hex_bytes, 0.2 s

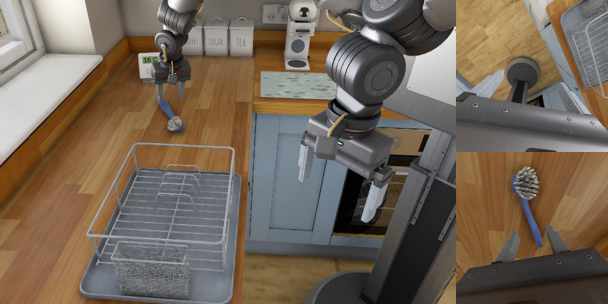R -183 524 1042, -13 96 24, -92 -4 -38, 55. L 170 384 428, 0 100 0, -65 0 76, 110. Camera 613, 0 58 81, 100 0 0

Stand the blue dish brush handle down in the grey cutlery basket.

8057F18067F87A3730809800800800800800800000
